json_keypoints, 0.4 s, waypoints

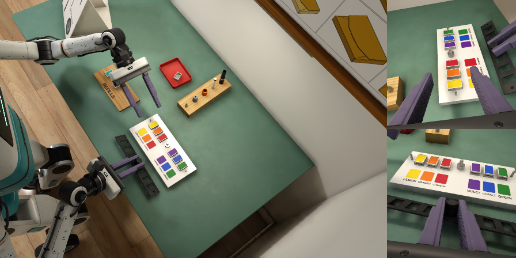R 443 -171 24, 80 27 -53, 29 -96 -5, 21. L 537 -27 96, 15 -80 -58, -98 -19 0, 64. Camera 381 -543 1080, 25 36 -90, 91 -40 9
{"right": {"points": [346.6, -203.1, 88.1, 437.1, -151.2, 25.3, 448.9, -190.6, 23.4]}, "left": {"points": [518.9, 69.4, 165.4, 496.2, -34.5, 95.8, 578.7, -18.5, 95.7]}}

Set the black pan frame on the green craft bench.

{"right": {"points": [341.6, -197.9, 83.8, 435.1, -158.1, 18.0, 442.5, -188.5, 17.6]}, "left": {"points": [519.2, 69.3, 165.0, 496.5, -34.6, 95.4, 579.0, -18.6, 95.2]}}
